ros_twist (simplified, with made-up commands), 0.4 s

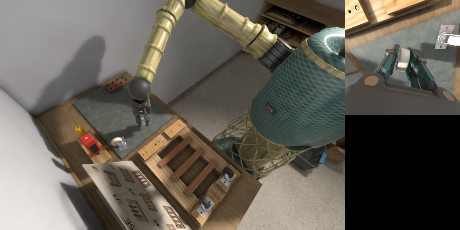R 761 -198 953, 1 0 -100, 99 -15 1, 26. Base. Camera 821 259 1652, -25 -52 -81, -94 33 8

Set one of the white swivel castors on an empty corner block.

twist: {linear: {x: -0.067, y: 0.022, z: 0.014}, angular: {x: 0.00, y: -0.02, z: -1.13}}
gripper: {position: 0.001}
cmd_vel: {linear: {x: 0.000, y: 0.000}, angular: {z: 0.000}}
